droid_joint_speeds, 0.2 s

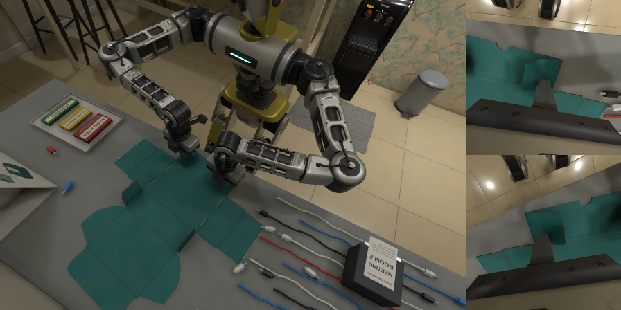R joints 82 22 -92 107 82 -88 86, 374 -28 880, 0 0 -100, 1 100 0, 0. L joints 78 44 -86 117 80 -90 72, 376 146 881, 0 1 -100, 1 100 1, 0. Torso joints 388. Base. Camera 684 328 1579, -49 -26 -83, -57 82 8

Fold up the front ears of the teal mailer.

[-0.09, 0.00, -0.06, -0.04, -0.11, 0.07, -0.02, 1.00, -0.10, -0.01, -0.06, -0.04, -0.12, 0.09, -0.02, 1.00, 0.000, 0.000, 0.000, 0.00]
